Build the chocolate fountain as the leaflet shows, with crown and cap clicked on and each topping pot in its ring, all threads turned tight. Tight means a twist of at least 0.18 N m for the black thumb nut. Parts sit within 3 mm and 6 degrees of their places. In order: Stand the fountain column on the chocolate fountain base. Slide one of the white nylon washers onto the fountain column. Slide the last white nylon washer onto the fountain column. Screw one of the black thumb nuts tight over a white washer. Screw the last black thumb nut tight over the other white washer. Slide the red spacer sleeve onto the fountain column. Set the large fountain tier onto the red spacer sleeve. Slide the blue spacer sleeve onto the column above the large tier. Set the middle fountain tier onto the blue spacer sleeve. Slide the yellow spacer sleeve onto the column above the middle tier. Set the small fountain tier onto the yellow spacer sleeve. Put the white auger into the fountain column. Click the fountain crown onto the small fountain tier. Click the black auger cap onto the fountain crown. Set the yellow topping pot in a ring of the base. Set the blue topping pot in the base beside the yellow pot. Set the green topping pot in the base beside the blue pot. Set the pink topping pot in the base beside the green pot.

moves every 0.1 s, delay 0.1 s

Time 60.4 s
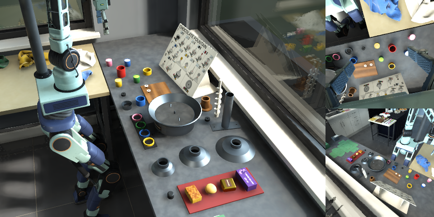C538 R414708695500600500464500593138e386613616

hold
B500498500
B501494500
B502488500
B503481500
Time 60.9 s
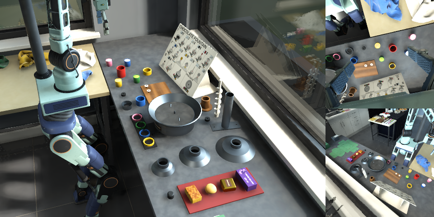C538 R415708694501600500464500593138e386613615

B504476500
B504471500
B505468500
B505467500
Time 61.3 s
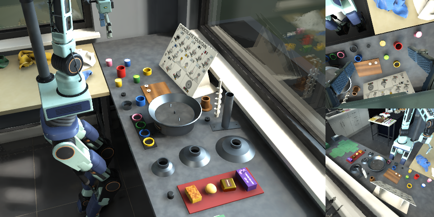C538 R420708684501600500464500593138e391613606

B506466500
B505465499
B505466499
B505469500
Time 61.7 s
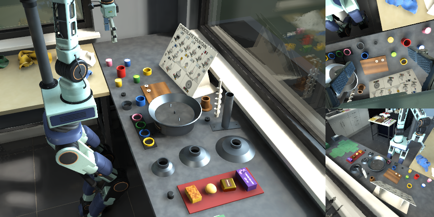C538 R428708670500600500464500593138e399613593

B505473500
B504477500
B502483500
B501489500
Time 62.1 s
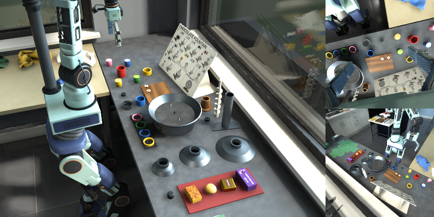C538 R434708660500600501464500593138e405613582

hold
hold
hold
hold
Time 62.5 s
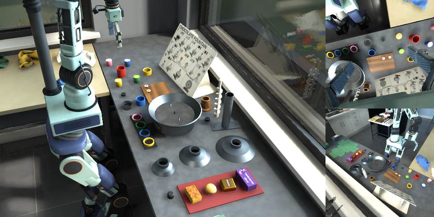C538 R434708659500600501464500593138e406613580

hold
R513501494500497499460
R527503487500494498460
R542504480501492498460
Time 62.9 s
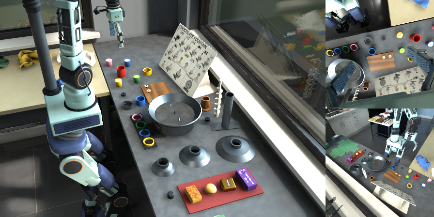C538 R438708657501600500461500592132e406613580

R551505476502490497460
R555505473502489497460
R556505473501489497500
R556506473501489496500
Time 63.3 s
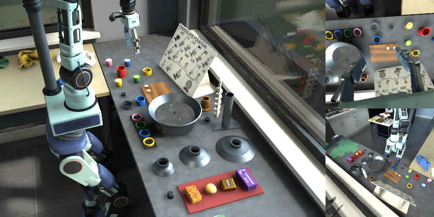C538 R460710647504600504448499585078e407613578

R556506473502489496500
R555506474502489497500
R555506475501489497500
R555507474501489497500
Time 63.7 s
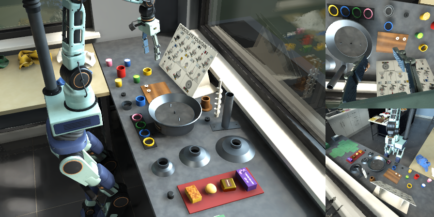C538 R484713636507599507434499575074e413613580

R554507474502490498500
R555507474502490498500
R555507474501490498500
R556508474501490498500
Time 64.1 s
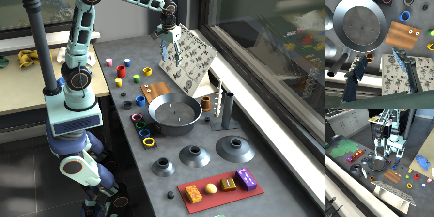C538 R508715625508599511423499564074e426616583

R555508475501491498500
R555509475501491498500
R555510474501491498500
R556511474501491498500
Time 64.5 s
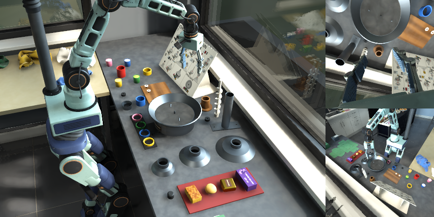C538 R533719614508599514415499552074e444623585

R555511475501492499500
R554513476501493499500
R553517476500493499500
R550521478500494499500
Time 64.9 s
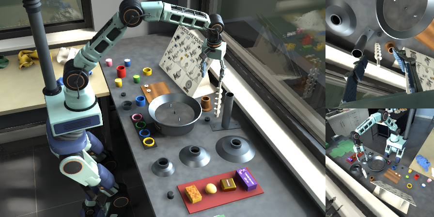C538 R557724603506599516409499542074e465638582

R545523481500496499500
R533521486500498498500
R520518492500499498500
R509509497
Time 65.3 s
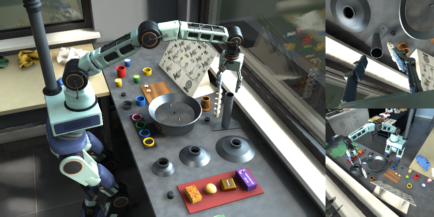C538 R573734596505599516407499537074e482659578

hold
hold
hold
hold
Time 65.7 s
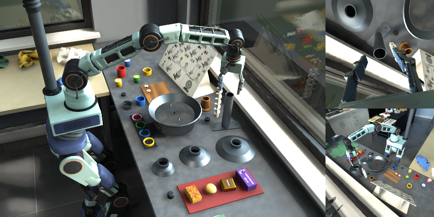C538 R575735596506598516407500536074e483662578

hold
R501511502
R503522505
R504529506
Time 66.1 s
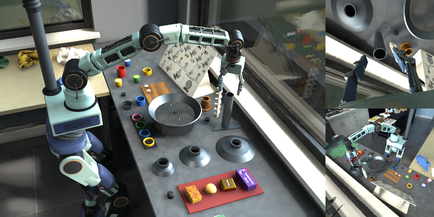C538 R575738596506598516407500537074e483663578

R504530505
R502529503
R501530503
R501529503
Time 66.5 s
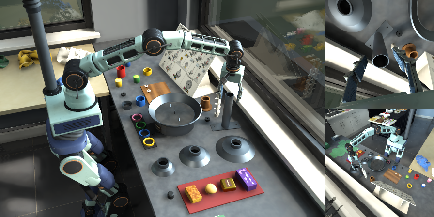C538 R576751598506599516407500537074e486668579

R501528502
R501524501
R500519501
R501510501
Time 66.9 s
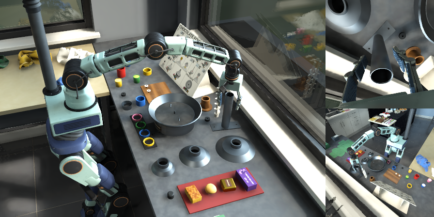C538 R577762599506599516407500537074e488673579

hold
hold
hold
R500500500500500500460
R500500500500500500460
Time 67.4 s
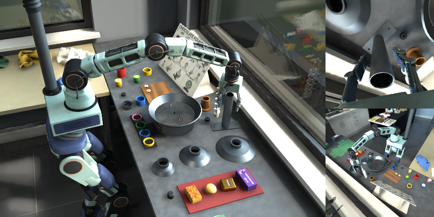C538 R577764599506598516407500537074e488674580

R500500500500500500460
R500500500500500500460
R500500500500500500460
R500500500500500500460
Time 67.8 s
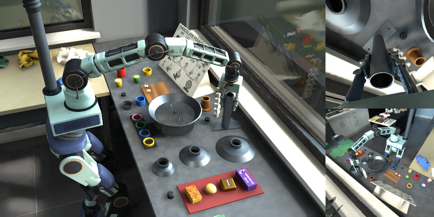C538 R577764600506598516407500537041e488674580

hold
hold
R500494499
R499484499500502500500
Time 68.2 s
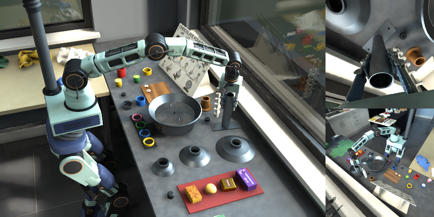C538 R577764599506598516407500537041e488674580

R496467498500507500500
R491451498500512499500
R483443498499517499500e475450508
R475444499500522500500e468447511
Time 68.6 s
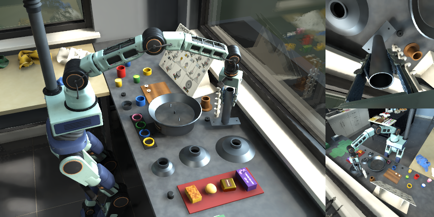C538 R575753599508598515411500546041e484665580

R467450500500525500500e462446510
R461459501500526500500
R455468502500527500500
R451476504501527500500
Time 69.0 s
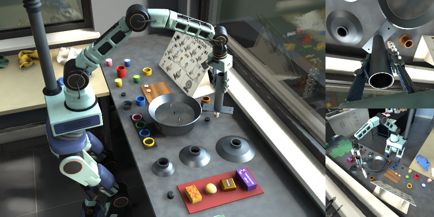C538 R561733598514598512433501575041e468641584

R449484504500527500500
R447493505500528500500
R445501507500527500500
R445508507500526500500
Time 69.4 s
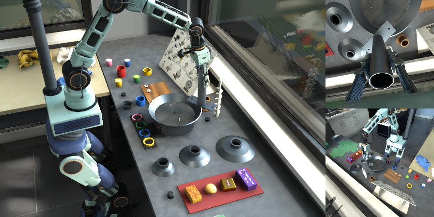C538 R540727600519598505469501595041e446625588

R450515507500524501500
R455521507501522502500
R465521505501518503500
R476518503500513503500
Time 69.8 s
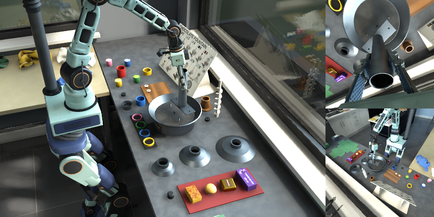C538 R518734603520598499505500600041e431619589

R487511501500508502500
hold
hold
hold
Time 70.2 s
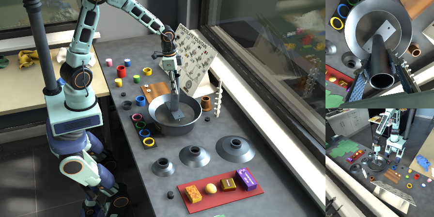C538 R511741603517598497519500598041e431619591

hold
R500498502
R500498503500501500500
R501499503
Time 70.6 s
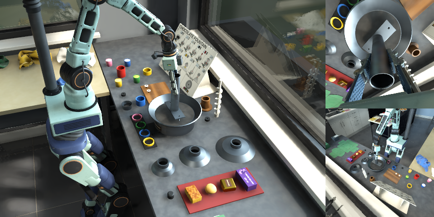C538 R511741604517599497519500598041e431619591

R500501502
R500502500
R500503500
R500503500
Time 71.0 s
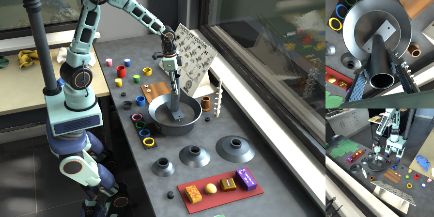C538 R511742605517598496519500598041e432620592

R499503500
R499503500
R499503500
R499503500
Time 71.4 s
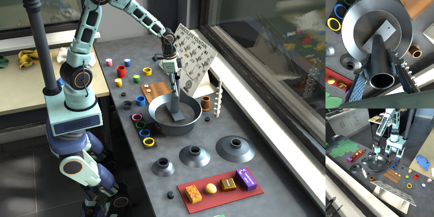C538 R511745605517598496519500598041e434621593

R499502499
R500502499
R500503500
R500502500
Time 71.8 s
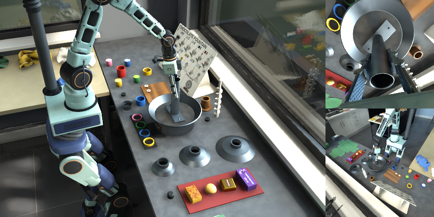C538 R511747604517599497519500598041e434621594

R499501500
hold
R500498501
hold
hold
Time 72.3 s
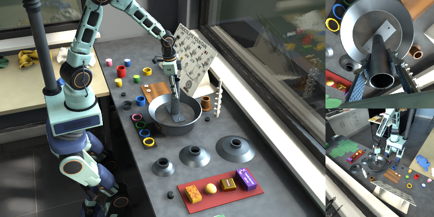C538 R511747604517599497520500598041e435621593

hold
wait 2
R500500500500500500515
hold
hold
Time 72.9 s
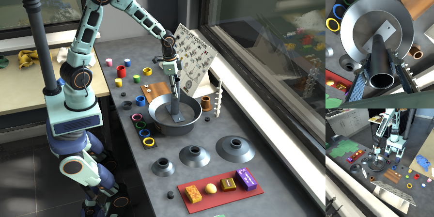C538 R511747604517599497519500598043e435621594

hold
R499501500
hold
R499495500
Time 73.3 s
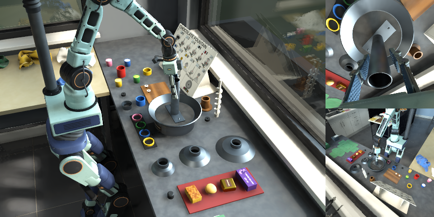C538 R511747605517599497519500598056e435621594

R497482500
R492477501
R486485502
R475496504
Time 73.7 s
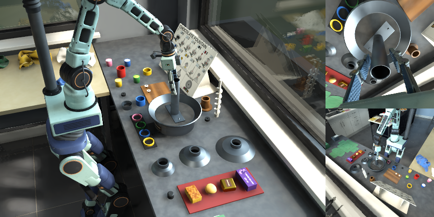C538 R509740605517598497519500598056e430619591

R458503509500500501500
R446507515500500503500
R443510522501500505500
R448513530501502506500
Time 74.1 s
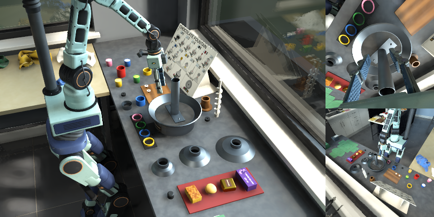C538 R487743611514599497519500598056e419615586

R456516538502504508500
R466519547502505511500
R480522553503505513500
R493525558504506514500
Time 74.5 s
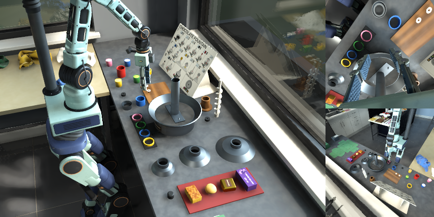C538 R472750630500600499526501597056e422618596

R504528558505507513500
R511530556506508513500
R515533553506508513500
R515537549507507512500
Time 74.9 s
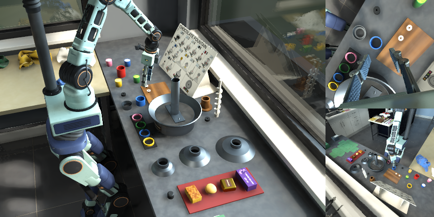C538 R474761651483598505535502594056e435628610

R511541545507506512500
R506539536506506510500
R501531523505504506500
R499520513504502503500
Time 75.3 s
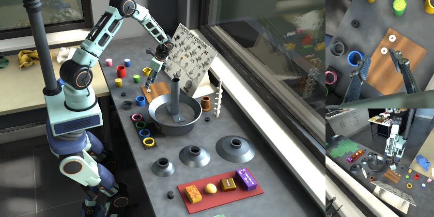C538 R477777668468594513542502591056e452646621

R500509506
hold
hold
hold
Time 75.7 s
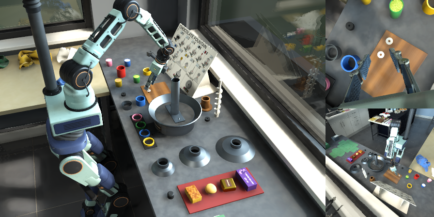C538 R477781671466593516543500590056e456651623

R498510501500501500488
R495519502
R495521502500500500500
R497516502
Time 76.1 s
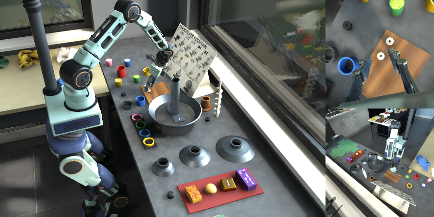C538 R475786671466593516544500590044e457653624

R498509500
R500503500
hold
hold
R500500500500500500473
